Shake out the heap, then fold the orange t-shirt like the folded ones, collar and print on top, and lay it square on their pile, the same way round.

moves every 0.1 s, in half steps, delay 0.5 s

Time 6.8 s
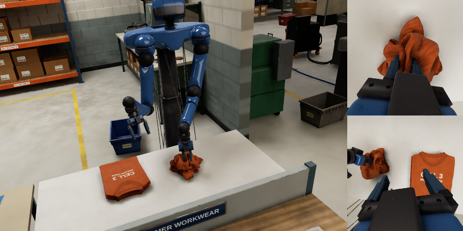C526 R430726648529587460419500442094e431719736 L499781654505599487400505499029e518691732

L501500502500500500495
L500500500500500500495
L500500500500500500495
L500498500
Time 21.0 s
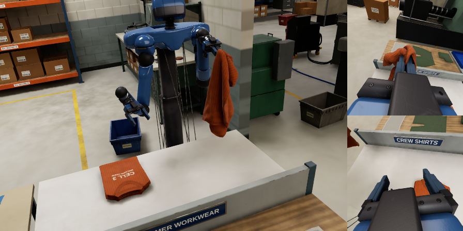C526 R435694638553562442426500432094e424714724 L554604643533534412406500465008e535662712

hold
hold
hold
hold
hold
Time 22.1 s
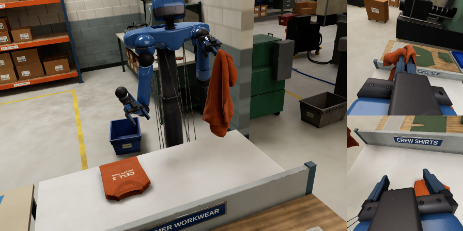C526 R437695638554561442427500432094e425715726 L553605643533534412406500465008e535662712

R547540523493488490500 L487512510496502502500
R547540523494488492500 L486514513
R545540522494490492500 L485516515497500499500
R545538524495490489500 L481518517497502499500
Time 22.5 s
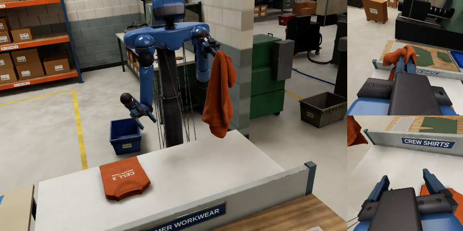C526 R448705643563554445433502426094e431719737 L552606644532533411406500466008e534665713

R545538524496488491500 L478522519
R547540523494488492500 L478522519
R547540523493490490500 L478524519497500499500
R545540524493490490500 L478522519497502499500
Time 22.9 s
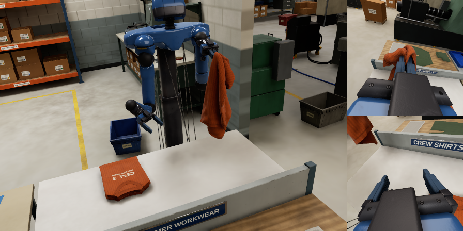C526 R458714648571547448440503420094e435722748 L549610647531531410405500467008e532670715

R545540522494488492500 L479522518
R547540523494488492500 L481520517498502501500
R545540524494490492500 L485518515
R545540524494490492500 L487516515497500499500
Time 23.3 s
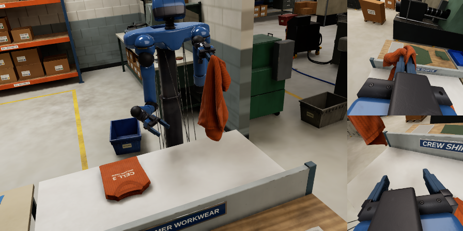C526 R469723653579539453447504415094e437722756 L544615651530530409405500469008e528676718

R545540524494488492500 L490512511497502499500
R545540524494488492500 L491510510
R545538524496488491500 L493508510498502501500
R545538524496488491500 L492508508
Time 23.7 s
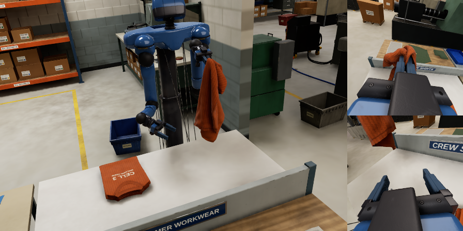C526 R479732658585532458455503411094e438722761 L540620654528529409404500470008e526681722

R545540522493490490500 L494506507497502499500
R542538521494490492500 L496504506496502500500
R526522515496494495500 L497502503
R509506505499498498500
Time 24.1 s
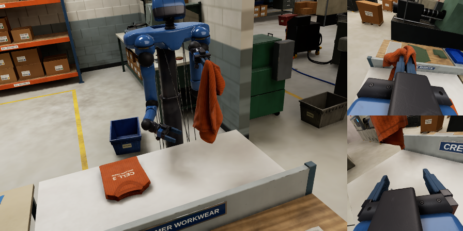C526 R489741663590524465463502407094e438722763 L538622657527528408404500472008e525685725

hold
hold
hold
hold
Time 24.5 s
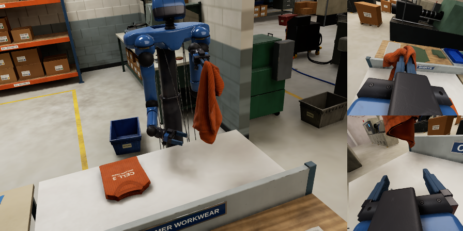C526 R498748667594518470470500405094e438722763 L537624658526526407404500473008e525687727

hold
hold
hold
hold
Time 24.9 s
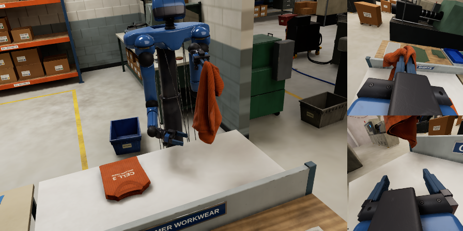C526 R498748667594517470470500405094e438722763 L537624658526526407404500473008e525687727

hold
hold
hold
hold
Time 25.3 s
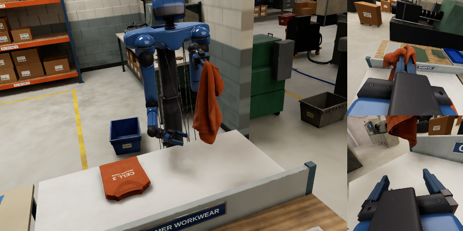C526 R498748667594518470470500405094e438722763 L537624658526526407404500473008e525687727

hold
R503490497499496492500 L498492501
R505484491496494482500 L498484501
R509482490497494477500 L500478500
R510478489497494477500 L500474500497500499500
R511476491497492477500 L500470500
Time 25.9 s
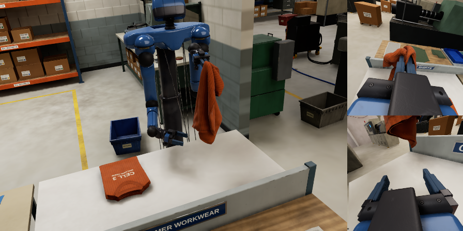C526 R498748667594518470470500405094e438722763 L537624658526526407404500473008e525687727

R513476490497492479500 L499468503
R513474490497494479500 L500460504
R515472489497494477500 L502454505
R515472489497492477500 L502450505498498501500
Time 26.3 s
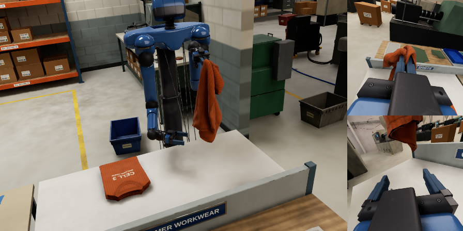C526 R499744665597502475475503403094e438722757 L537619658526525407404500473008e524683724

R515472489497492479500 L502448505
R517472488497494479500 L502446505497500499500
R517470488497494477500 L503444507
R517468488497492477500 L503442507
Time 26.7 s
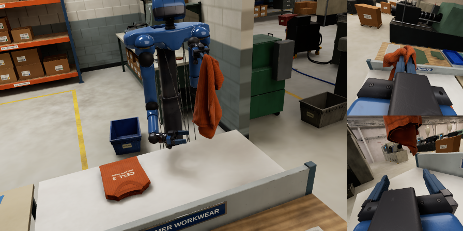C526 R502739662597485480480504402094e439722750 L537611658526525407404500473008e523676719

R519468487497492479500 L503442507496500502500
R520466487497494479500 L503444507
R522464486497494477500 L503446507497500499500
R524462485497494477500 L502450505
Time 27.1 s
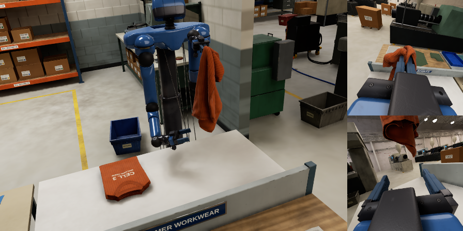C526 R506733660594469486486505401094e440721741 L537600659526524406404500473008e522665714

R527460486497492479500 L502454505
R528460485497492479500 L502460505
R530458485497494477500 L502464504
R533456486497494477500 L502470504496500500500
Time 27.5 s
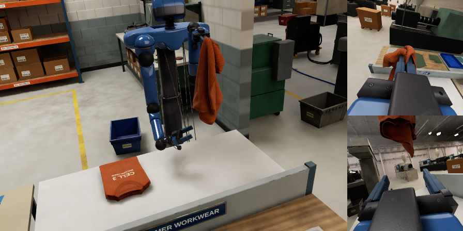C526 R510725657588453491492504400094e444718732 L538587660526523406404500473008e522654711

R533454486497492479500 L500474504
R534454483497492479500 L502478504
R532456484496494480500 L501480502
R520472491497496488500 L501488502
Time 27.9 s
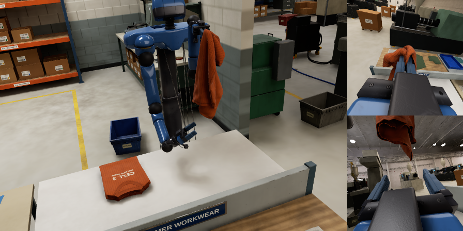C526 R517716653579439497498503400094e450713722 L538579661526523406404500473008e522645709

hold
hold
hold
hold
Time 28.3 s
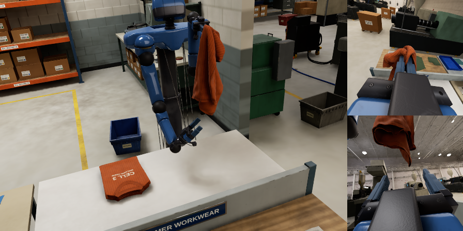C526 R524707649568427503504500400094e459704709 L539574662526521406404500473008e522641708

L498498501
hold
hold
L498498501
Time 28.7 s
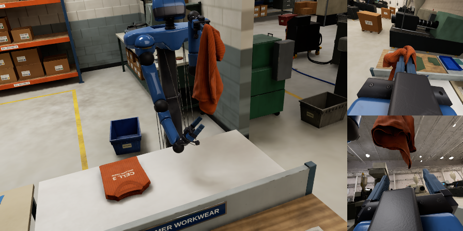C526 R525705649567426503505500400094e460702707 L539573662526521406404500473008e522640708

hold
hold
hold
hold
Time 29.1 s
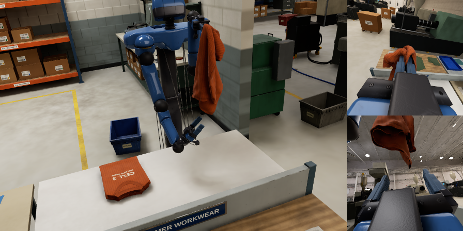C526 R525706649567426503505500400094e460702707 L539573662526521406404500473008e522640708

hold
hold
hold
hold
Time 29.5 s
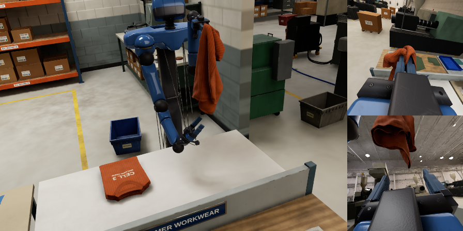C526 R525705649567426503505500400094e460702707 L538573662526521406404500473008e521640708

hold
hold
hold
hold
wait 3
